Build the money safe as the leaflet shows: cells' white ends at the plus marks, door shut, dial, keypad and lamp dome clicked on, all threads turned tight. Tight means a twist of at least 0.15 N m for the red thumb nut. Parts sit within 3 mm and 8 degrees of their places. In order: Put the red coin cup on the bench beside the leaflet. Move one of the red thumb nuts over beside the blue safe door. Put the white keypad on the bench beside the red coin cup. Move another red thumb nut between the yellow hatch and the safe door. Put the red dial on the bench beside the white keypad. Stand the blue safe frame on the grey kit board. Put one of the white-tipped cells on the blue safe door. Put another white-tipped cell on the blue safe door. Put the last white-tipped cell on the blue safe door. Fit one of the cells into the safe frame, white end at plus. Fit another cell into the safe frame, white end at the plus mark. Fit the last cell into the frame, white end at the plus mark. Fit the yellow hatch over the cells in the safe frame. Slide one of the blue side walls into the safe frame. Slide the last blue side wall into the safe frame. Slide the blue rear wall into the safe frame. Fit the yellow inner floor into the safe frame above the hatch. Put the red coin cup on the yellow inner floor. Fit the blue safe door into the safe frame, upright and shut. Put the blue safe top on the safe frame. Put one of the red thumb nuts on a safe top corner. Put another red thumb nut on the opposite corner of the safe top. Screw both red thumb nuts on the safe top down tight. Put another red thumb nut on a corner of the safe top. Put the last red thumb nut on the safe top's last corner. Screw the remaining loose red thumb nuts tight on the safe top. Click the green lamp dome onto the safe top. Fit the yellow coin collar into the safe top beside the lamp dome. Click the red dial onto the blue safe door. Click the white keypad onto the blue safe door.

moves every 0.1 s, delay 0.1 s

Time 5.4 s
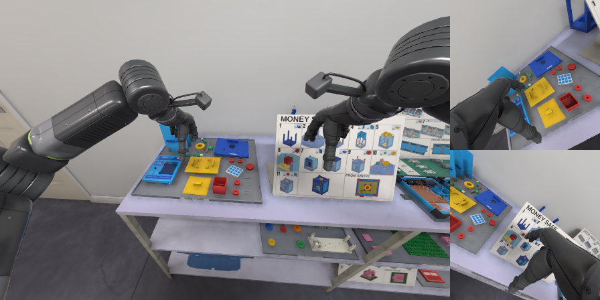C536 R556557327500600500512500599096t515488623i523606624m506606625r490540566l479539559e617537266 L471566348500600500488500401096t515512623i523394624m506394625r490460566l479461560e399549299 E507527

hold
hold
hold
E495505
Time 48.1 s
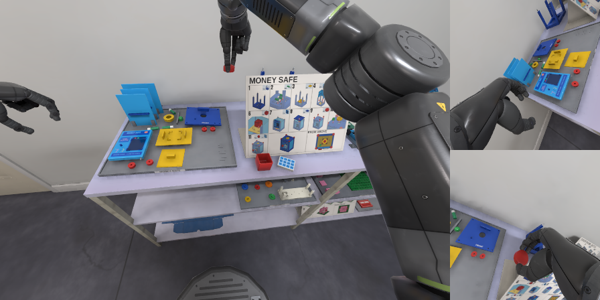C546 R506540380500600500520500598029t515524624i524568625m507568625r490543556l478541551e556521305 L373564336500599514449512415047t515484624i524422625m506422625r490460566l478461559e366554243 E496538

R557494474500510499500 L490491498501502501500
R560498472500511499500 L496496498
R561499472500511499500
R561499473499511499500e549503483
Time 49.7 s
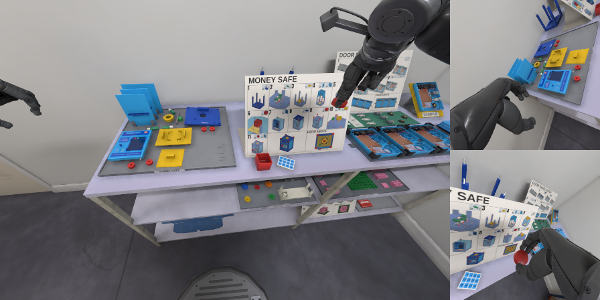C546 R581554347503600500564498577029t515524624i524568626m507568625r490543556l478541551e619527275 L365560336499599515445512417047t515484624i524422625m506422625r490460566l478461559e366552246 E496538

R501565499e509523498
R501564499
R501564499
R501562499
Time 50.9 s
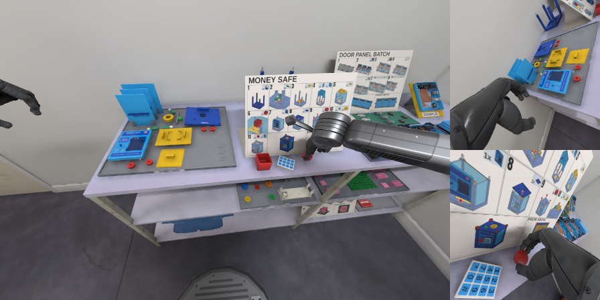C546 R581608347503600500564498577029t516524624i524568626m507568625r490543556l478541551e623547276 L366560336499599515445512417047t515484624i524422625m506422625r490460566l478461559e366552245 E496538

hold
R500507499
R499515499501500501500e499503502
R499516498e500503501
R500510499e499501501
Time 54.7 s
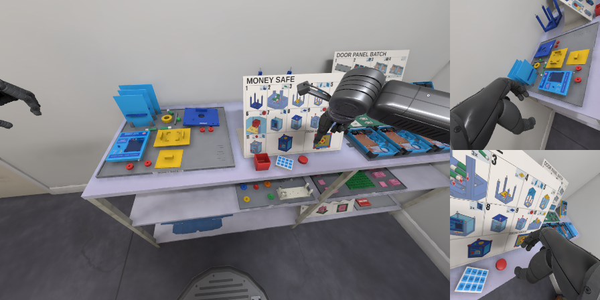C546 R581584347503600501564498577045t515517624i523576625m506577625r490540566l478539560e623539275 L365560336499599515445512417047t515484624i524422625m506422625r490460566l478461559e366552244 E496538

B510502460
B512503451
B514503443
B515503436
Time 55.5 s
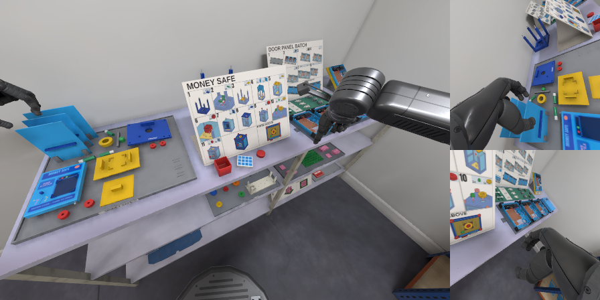C546 R581584347503600501564498577045t515517624i523576625m506577625r490540566l478539560e622539277 L366560336500599515445512417047t515484624i524422625m506422625r490460566l478461559e366552241 E496538

B520503420
B520503419
B519503422
B518503425
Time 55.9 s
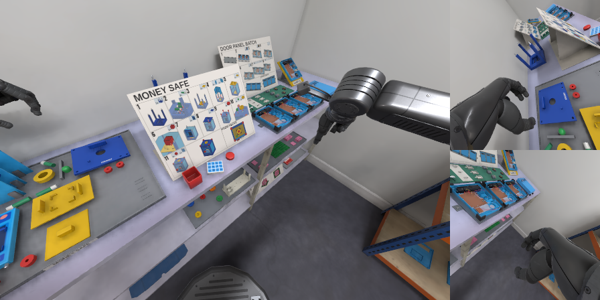C546 R581584346503600501564498577045t515517624i523576625m506577625r490540566l478539560e622539276 L366560336500599515445512417047t515484624i524422625m506422625r490460566l478461559e366552240 E496538

B517503430
B515503437
B514503443
B512502452
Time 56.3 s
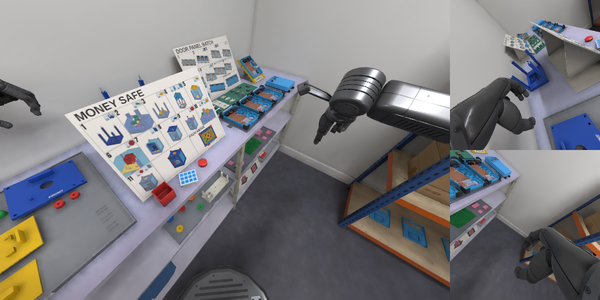C546 R581584346503600501564498577045t515517624i523576625m506577625r490540566l478539560e623539276 L366560336499599515445512417047t515484624i524422625m506422625r490460566l478461559e366552242 E496538

B509502461
B507501471
B504501481
hold
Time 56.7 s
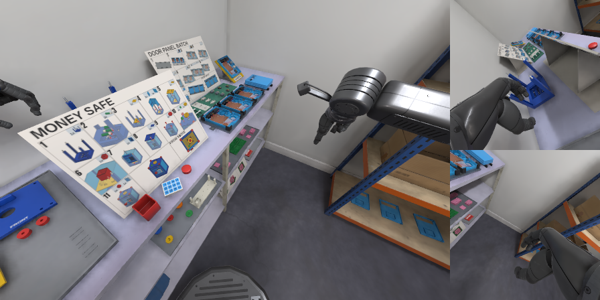C546 R581584346503600501564498577045t515517624i523576625m506577625r490540566l478539560e623539274 L366560336499599515445512417047t515484624i524422625m506422625r490460566l478461559e366552244 E496538

hold
hold
hold
hold
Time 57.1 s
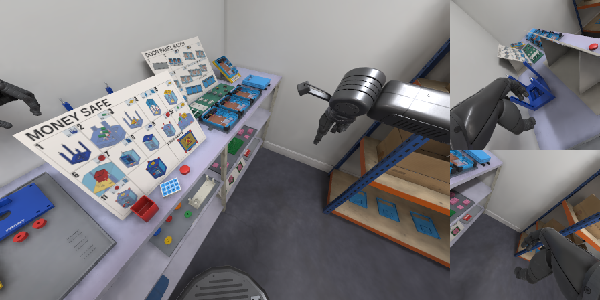C546 R581584346503600501564498577045t515517624i523576625m506577625r490540566l478539560e624539274 L365560336499599515445512417047t515484624i524422625m506422625r490460566l478461559e366552246 E496538

hold
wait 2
E505500
E524500
E554500
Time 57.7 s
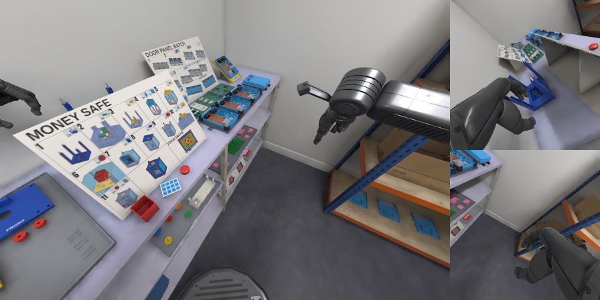C546 R581584346503600501564498577045t515517624i523576625m506577625r490540566l478539560e624539274 L366560337499599515445512417047t515484624i524422625m506422625r490460566l478461559e366552246 E496538

E587500
E616500
E634500
E640500
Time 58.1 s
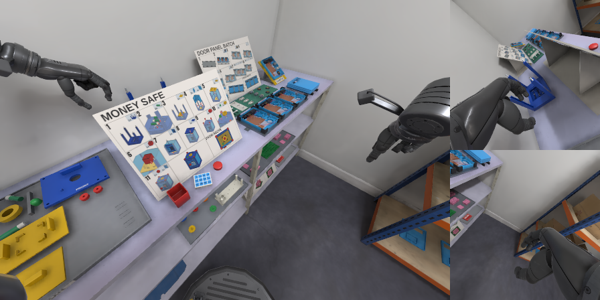C546 R612584316503600500584498554045t515517624i523576625m506577625r490540566l478539560e631539235 L404560372504599515423512438047t515484624i524422625m506422625r490460566l478461559e377552285 E514538

E632500
E611500
E577500
hold
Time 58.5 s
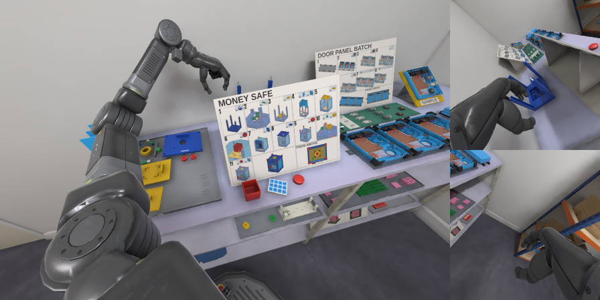C543 R641585242502600498600498500045t515517624i523576625m506577625r490540566l478539560e613540163 L496561401511599510401512489047t515484624i524422625m506422625r490460566l478461559e426553342 E547538

hold
hold
hold
hold
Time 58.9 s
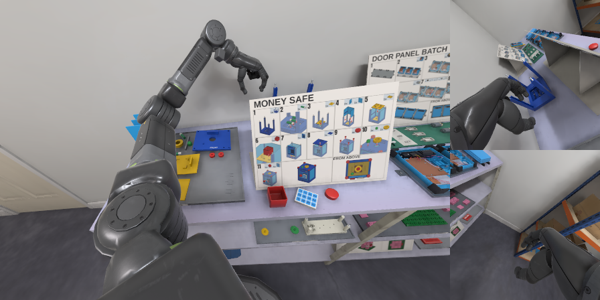C542 R642585221502600498599498486045t515517624i523576625m506577625r490540566l478539560e602540147 L521561400513599508401512504047t515484624i524422625m506422625r490460566l478461559e444553352 E555538

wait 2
L503521504
L506543508500499501500
L508559512
L508557512500499501500
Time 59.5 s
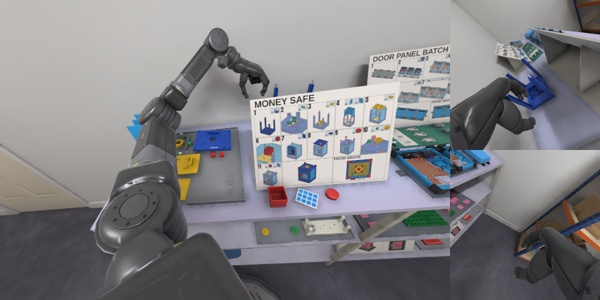C542 R642585221502600498599498486045t515517624i523576625m506577625r490540566l478539560e602540147 L522569402512599508401512503047t515484624i524422625m506422625r490460566l478461559e443556352 E555538

L508557511
L509555510501499501500
L512550509
L516541506e515511503
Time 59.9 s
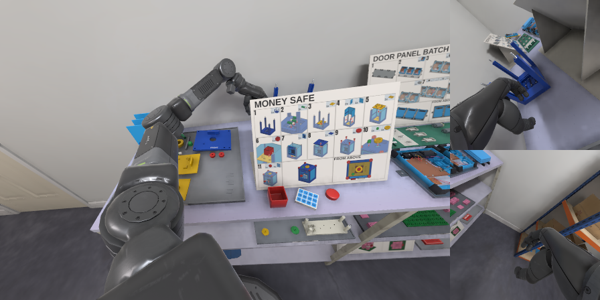C542 R642585221502600498599498486045t515517624i523576625m506577625r490540566l478539560e602540147 L525592406510599508401510502047t515484624i524422625m506422625r490460566l478461559e444562352 E555538

L522529503500499500500
L527519500
L528511498
L527506498
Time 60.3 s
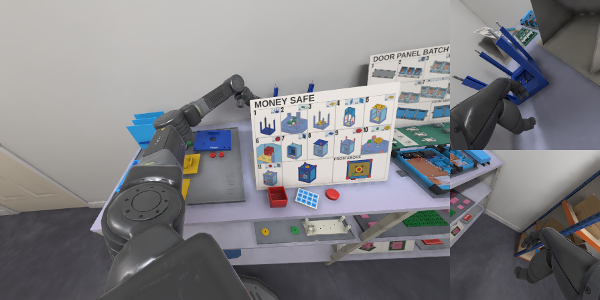C542 R642585221502600498599498486045t515517624i523576625m506577625r490540566l478539560e602540147 L535606408510599508400510501047t515484624i524422625m506422625r490460566l478461559e453567353 E555538

L524502498
L523500498
L521500498
L520500498
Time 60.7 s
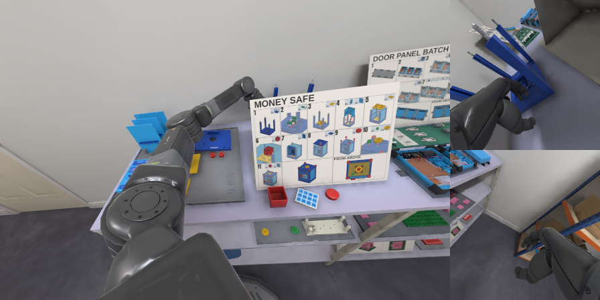C542 R642585221502600498599498486045t515517624i523576625m506577625r490540566l478539560e602540147 L543608408510599508400510501047t515484624i524422625m506422625r490460566l478461559e460568354 E555538

L518499498
L514498498
L508499498
L504499499
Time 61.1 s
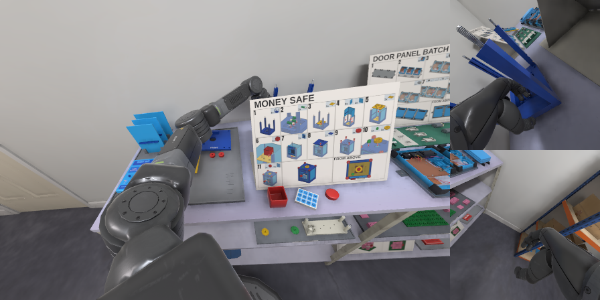C542 R642585221502600498599498486045t515517624i523576625m506577625r490540566l478539560e602540147 L551608408510599508400510501047t515484624i524422625m506422625r490460566l478461559e466568354 E555538

hold
hold
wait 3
L500505499
L500511499
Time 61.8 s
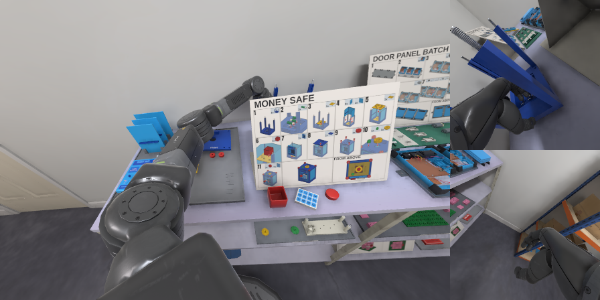C542 R642585221502600498599498486045t515517624i523576625m506577625r490540566l478539560e602540147 L552608408510599508400510501047t515484624i524422625m506422625r490460566l478461559e467568354 E555538

L500513499
L500509499
L500507499501501500500
L499506499
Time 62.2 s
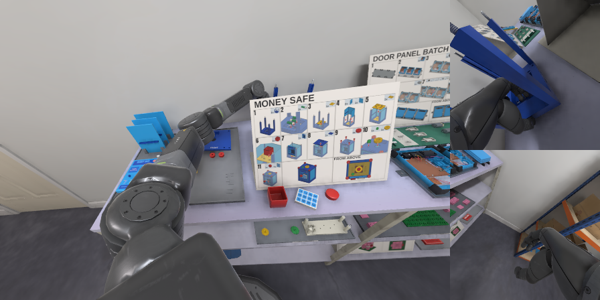C542 R642585221502600498599498486045t515517624i523576625m506577625r490540566l478539560e602540147 L552612408510599508400510501047t515484624i524422625m506422625r490460566l478461559e468570353 E555538

L499504499500500500500
hold
hold
Lm501499501
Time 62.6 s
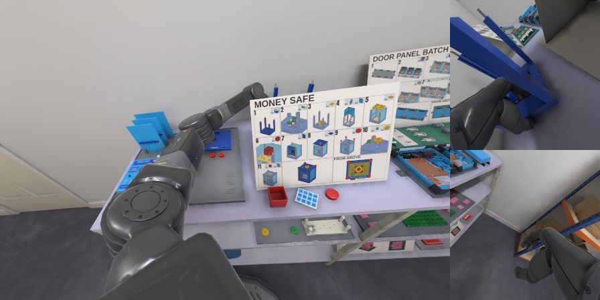C542 R642585221502600498599498486045t515517624i523576625m506577625r490540566l478539560e602540147 L552614408510599509401510501046t515484624i524422625m506423625r490460566l478461559e468571353 E555538

Lt500494500i500505500m500504500
hold
Li500505500m500504500
Lt501494500m500502500
Lt502478495i499510498m500510497r500500498l501500498
Lt504463487i498517495m500517494r500500497
L500499499t505459484i498520494m499520493l501500497
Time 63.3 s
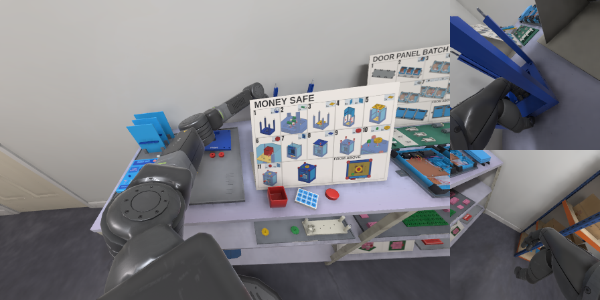C542 R642585221502600498599498486045t515517624i523576625m506577625r490540566l478539560e602540147 L552614408510599509401510501040t515481624i524426625m506425625r490460566l479461559e468571353 E555538

Lt505459484i498521494m499521493r500500497
Lr500500497l500500498
Ll500500498
L500498499r500500497l500499498
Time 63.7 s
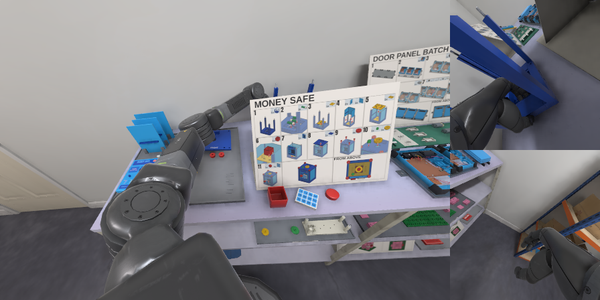C542 R642585221502600498599498486045t515517624i523576625m506577625r490540566l478539560e602540147 L552614408510599509400510501038t515479624i524427625m506426625r491460562l479461556e468571353 E555538

L500497499
L500496499r500500497l500499498
L500495499
L500493499
L499492499r499499499l500499498
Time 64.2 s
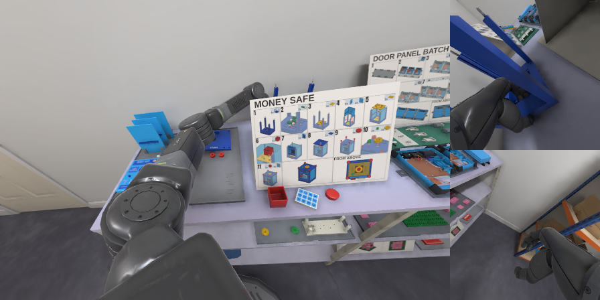C542 R642585221502600498599498486045t515517624i523576625m506577625r490540566l478539560e602540147 L552614407509599509400509501038t515479624i524427625m506426625r491460558l479459553e468571353 E555538

L499491499
L499492499
L500493499i497522494m499522492r500499499
L500494499
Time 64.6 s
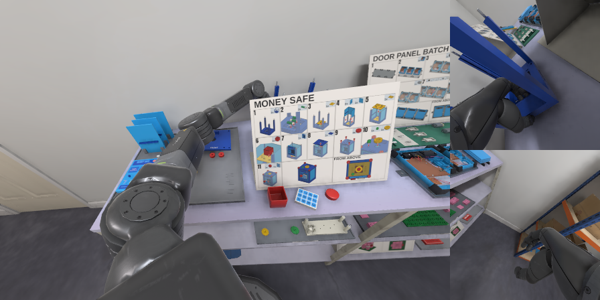C542 R642585221502600498599498486045t515517624i523576625m506577625r490540566l478539560e602540147 L552612407509599509400509501038t515479624i524426625m506426625r490459557l478458551e468570353 E555538

hold
Lr500498499
hold
hold
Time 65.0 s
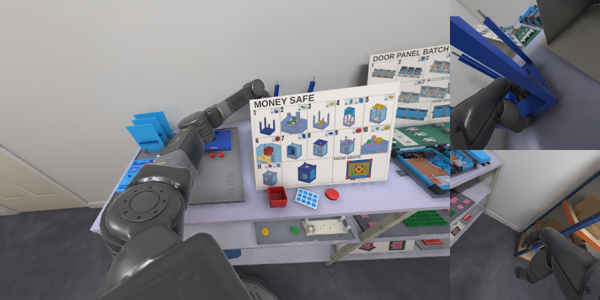C542 R642585221502600498599498486045t515517624i523576625m506577625r490540566l478539560e602540147 L552611407509599509400509501038t515479624i524426625m506426625r490457556l478458551e468569353 E555538

L497489499500500498500
L494481499e493491502
L491475498
L490477497501501499500
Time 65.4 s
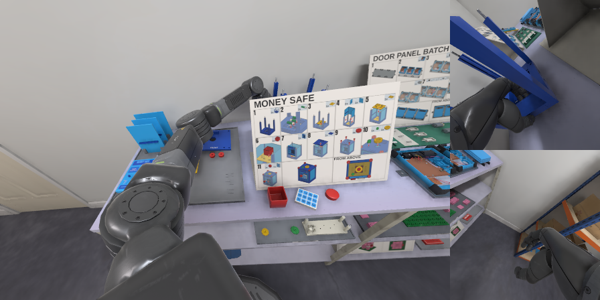C542 R642585221502600498599498486045t515517624i523576625m506577625r490540566l478539560e602540147 L551607408510599509401510501038t515479624i524426625m506426625r490457556l478458551e466568353 E555538

L487479496
L483482496500501499500
L476485494
L470489491
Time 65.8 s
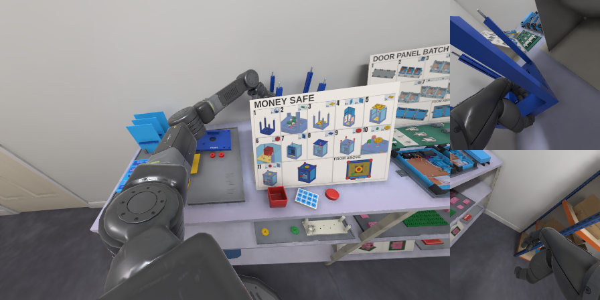C542 R642585221502600498599498486045t515517624i523576625m506577625r490540566l478539560e602540147 L545600407511599509401510503038t515479624i524426625m506426625r490457556l478458551e461565354 E555538

L466491490
L466492489500501499500
L465492490
L467492490
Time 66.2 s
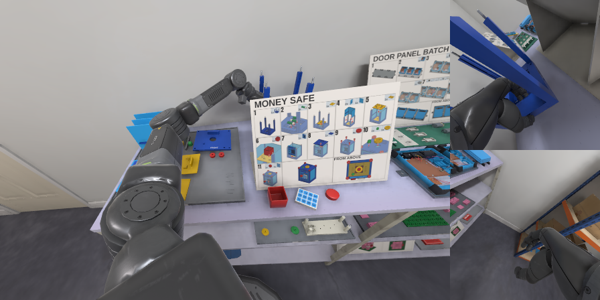C542 R642585221502600498599498486045t515517624i523576625m506577625r490540566l478539560e602540147 L533598403511599509401511503038t515479624i524426625m506426625r490457556l478458551e448564352 E555538

L470493491
L476494492
L485495495
L492496497
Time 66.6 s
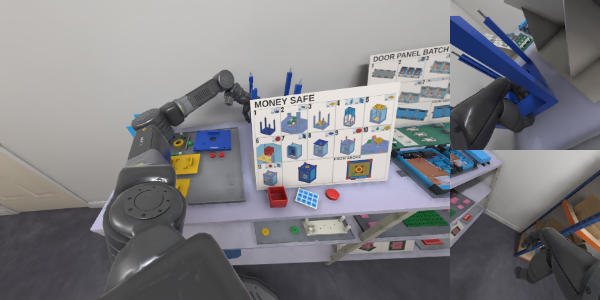C542 R642585221502600498599498486045t515517624i523576625m506577625r490540566l478539560e602540147 L522596400511599509401510503038t515479624i524426625m506426625r490457556l478458551e436561349 E555538

L497497498
hold
L499497498500501499500
hold
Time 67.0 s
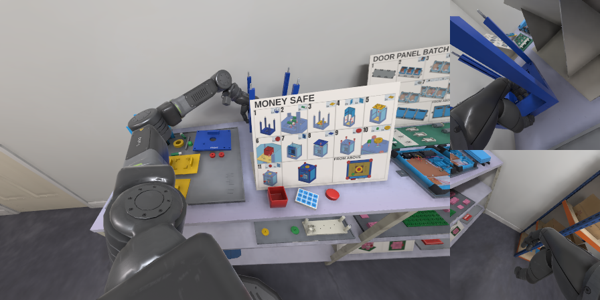C542 R642585221502600498599498486045t515517624i523576625m506577625r490540566l478539560e602540147 L521596400511599509401511504038t515479624i524426625m506426625r490457556l478458551e434560349 E555538

hold
L500497499
B499498503
B495494513
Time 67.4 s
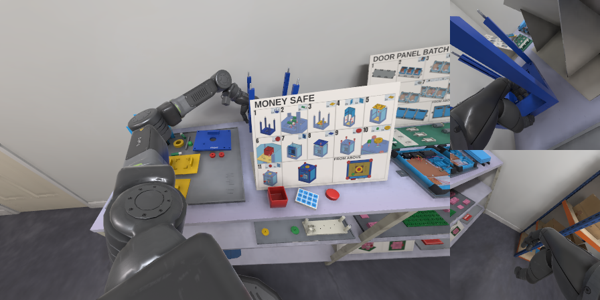C542 R642585221502600498599498486045t515517624i523576625m506577625r490540566l478539560e602540147 L521596400511599509401511504038t515479624i524426625m506426625r490457556l478458551e435560349 E555538

Lt503460484 B490487528
B486479543
B482473555
B480469563
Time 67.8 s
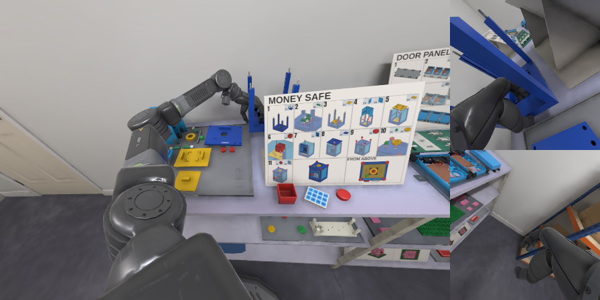C542 R642585221502600498599498486045t515517624i523576625m506577625r490540566l478539560e601540145 L520596399511599509401511504038t514479624i524427625m506426625r490457556l478458551e437560350 E555538

B478466570
B477464574
B477465573
B478466570
